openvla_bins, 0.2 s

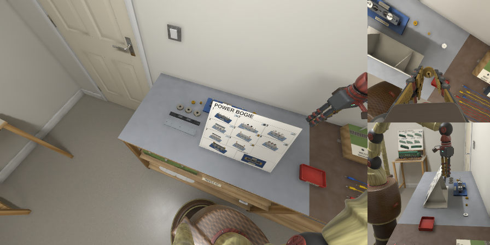R 590 -11 682, 0 49 87, 99 -14 8, 30. Base. Camera 886, 0 -49 -87

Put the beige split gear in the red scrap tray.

141 161 138 128 137 143 42 128 128 128
